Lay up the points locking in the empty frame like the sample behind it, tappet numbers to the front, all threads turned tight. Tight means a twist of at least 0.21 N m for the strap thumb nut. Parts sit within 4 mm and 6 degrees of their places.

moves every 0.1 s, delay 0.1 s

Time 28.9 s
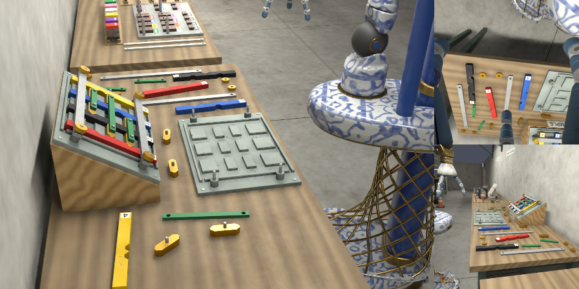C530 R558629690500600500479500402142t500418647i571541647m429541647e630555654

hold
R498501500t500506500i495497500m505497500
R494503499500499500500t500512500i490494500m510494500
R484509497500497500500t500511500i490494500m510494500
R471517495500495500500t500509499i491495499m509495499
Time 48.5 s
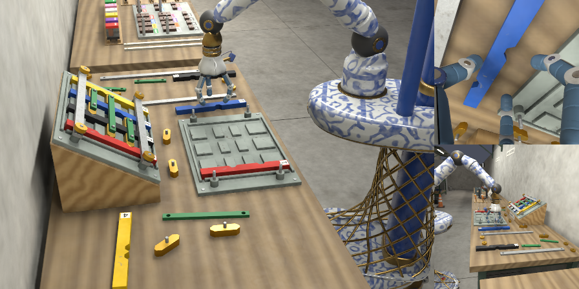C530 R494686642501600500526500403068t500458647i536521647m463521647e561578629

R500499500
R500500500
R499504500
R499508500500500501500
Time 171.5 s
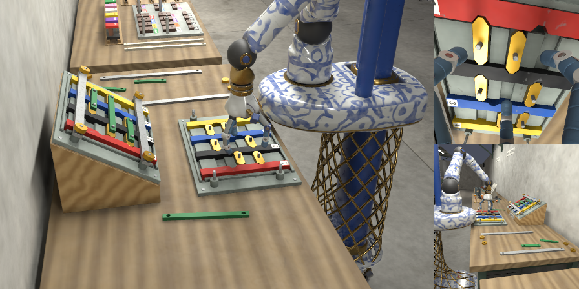C530 R512680558500600502403500526091t500441646i543525646m455526647e571567578

R489500473500518500500t500508500i490494491m510494493e499518484
R490500473499518500500t500508500i489493488m510494490e498517485
R490500474499518500500t500509499i490494491m511494489
R489500474500517500500t500511494i492495495m510494492
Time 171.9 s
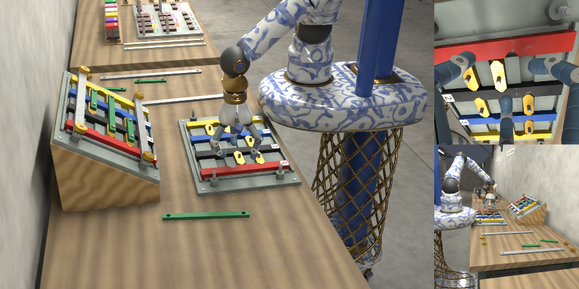C530 R508680548500600501412500547066t500451647i531518638m467519640e571573573

R488500473500517500500t500512490i497499498m503498496
R489500473500518501500t500512488i497499499m502499498
R489500474499518501500t500511492m502499500
R489500474499518500500t500507498i499499500m501499500
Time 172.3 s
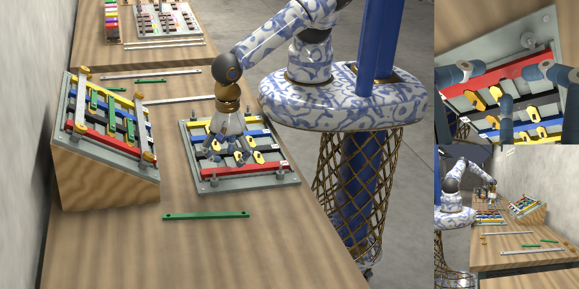C530 R503680534500600502430499572043t500468635i523514633m475515633e568583566

R489499473499518500500t500498503i496497498m505497498
R489499473500518500500t500494503i500499500m501499500
R489500473500517500500t500500497m501500500
R488500474499517500500t500504496e486523492
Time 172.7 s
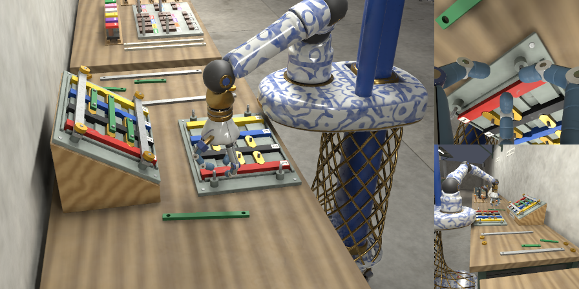C530 R499680524500600501449499586038t500468636i521512632m478513632e564590563

R488500474499518500500
R489500473500518501500t500504499
R488502474500518501500
R490511476499516500500
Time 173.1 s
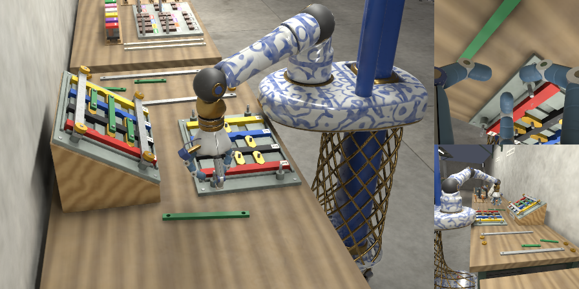C530 R493680511500600501477499597036t500473632i522513632m478513632e554603560

R491520479499514500500
R494520486499510500500
R497515493499505500500
R499507497499502500500
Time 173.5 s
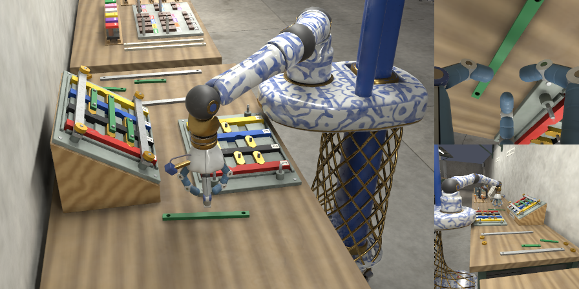C530 R490688503500600501494499600036t500474632i522513632m478513632e546613560

hold
hold
hold
R500505500
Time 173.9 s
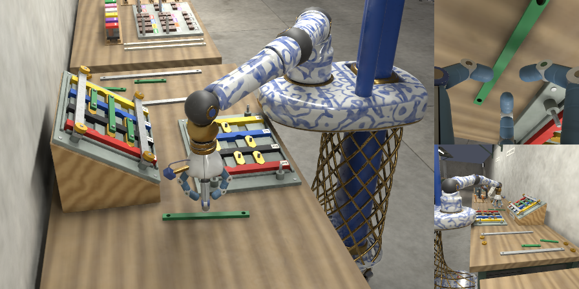C530 R490689502500600500496500600036t500474632i522513632m478513632e545613560

R500511499500499500500
R500514498
R500514499499499500500
R500513500
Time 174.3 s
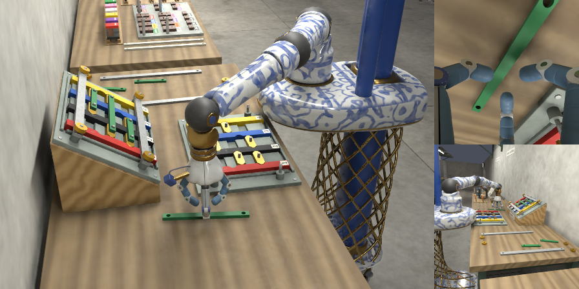C530 R490695502500600500494500600036t500474632i522513632m478513632e544616560

R500511500
R500509500
R500507500
R500504500
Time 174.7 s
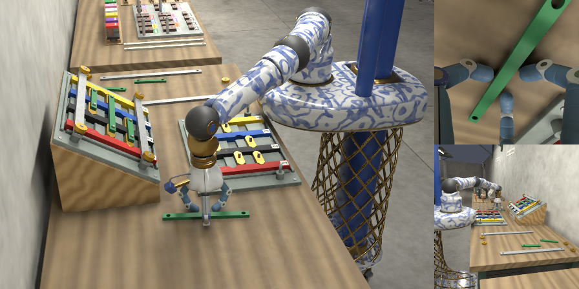C530 R490698502500600499494501600036t500474632i522513632m478513632e544618560

hold
Rt500502500i498499501m502499500
Rt500504500i497498501m504498500
hold
Rt500504500i497498501m504498500
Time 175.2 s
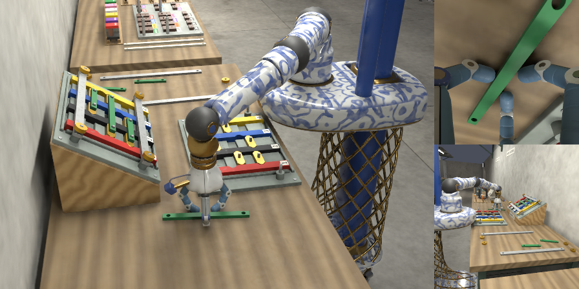C530 R489699502500600499494501600030t500477632i520511632m480512632e544618560

Ri497498501m504498501
Rt500498501i497498501m503498501
Rt500497500i496498501m504497500
Ri496498501m504497500
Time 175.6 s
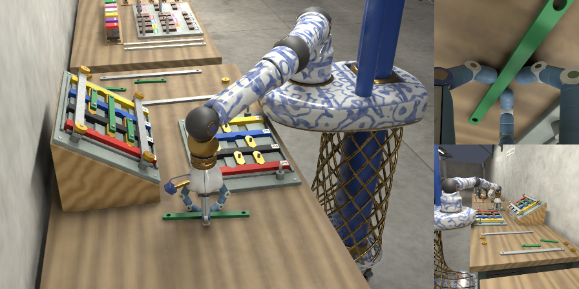C530 R490699502500600499494501600024t500477633i517509632m485509632e544618560

Ri496498500m504497500
Ri496498500m504497500
Ri496498500m504497500
Rm500500501
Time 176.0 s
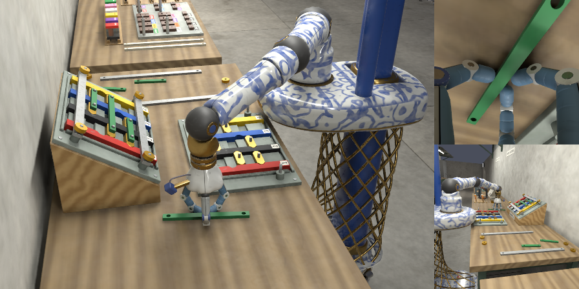C530 R490699502500600499494501600017t500476632i512507632m489506632e544618560

Ri497498501
Ri497498500m498501500
Ri496498500
Ri496498500
Ri497498501
Ri497497501
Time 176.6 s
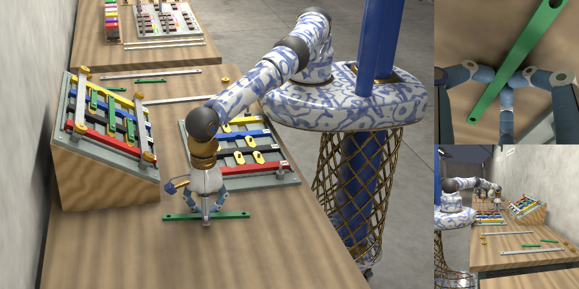C530 R489699502500600499494501600015t500475632i507505632m488507632e544618560

Rt500503500i499498500
Rt500508497i495496495m506496496
Rt500513494i489493490m512493491
Rt500516492i485490485m516491487
Rt500514493m513492489
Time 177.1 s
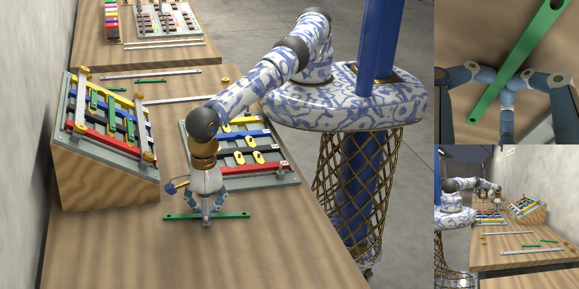C530 R490699502500600499494501600010t500478632i504506631m492506630e544619560

Rt500515493i486488487m514491489
Ri487488487
hold
R500501501
R500500501
R500497501
R500492501
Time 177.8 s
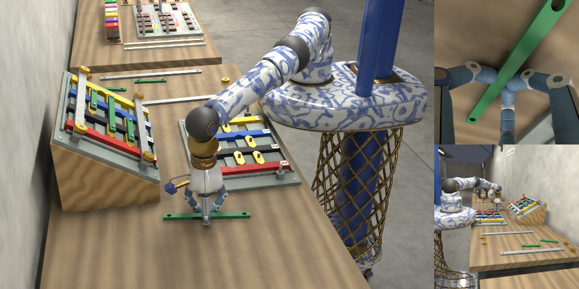C530 R490699502500600499494501600009t500479632i504506632m492506631e544618560

R502478503500498500500
R504465508500494500500e516475499
R510459519500487501500
R515461530500479501500
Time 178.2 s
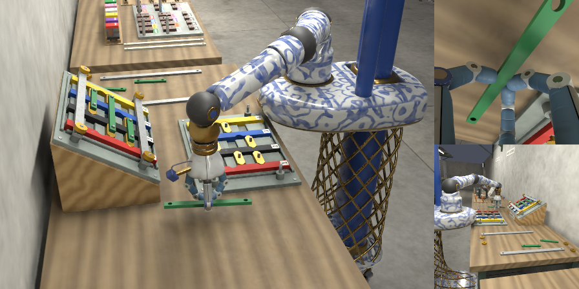C530 R491686506500600499484501599009t500479633i504506632m492507631e552607560

R519472540500472501500t500514491i487486485m513490487
R520485547501468501500
R519494551501466501500
R517498552501466500500e521465516
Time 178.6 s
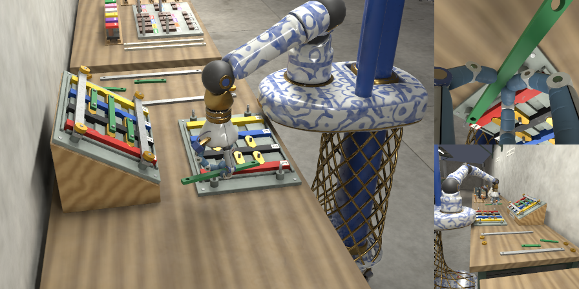C530 R500678525499600499443500582009t500479633i504506632m492507631e566587565

R515500552501466500500
R512499552501465501500
R509499553501465501500
R507499553502466501500
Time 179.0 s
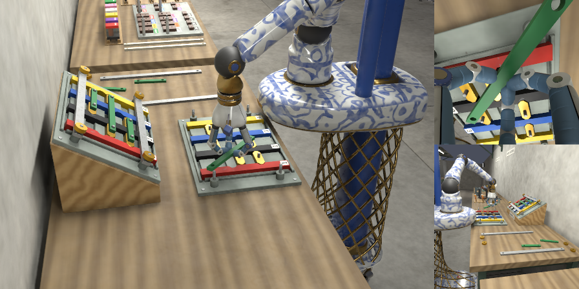C530 R505678548498600499410499543009t500479633i504506632m492507631e570572574

R504499553502466501500
R502499553501467500500e489474526
R499503549501470500500
R498507541501474501500
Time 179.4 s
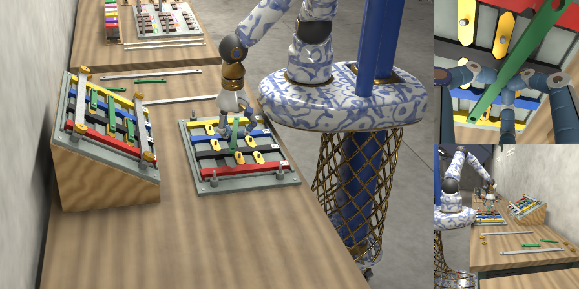C530 R507679570498600500400498497009t500479633i504506632m492506631e565561585

R498508527501483500500
R499506514501491500500
R499503505
hold
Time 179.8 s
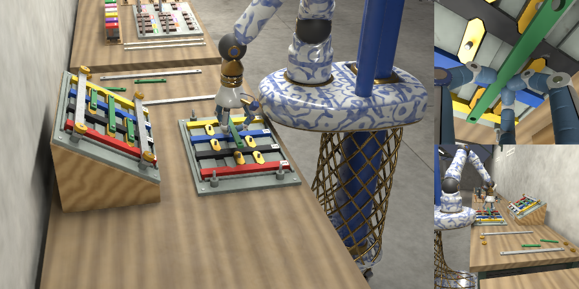C530 R506682578497600501402497479009t500479633i504506632m492506631e561559588

hold
hold
R500501500i488486486
R500503501501500500500
R500504501
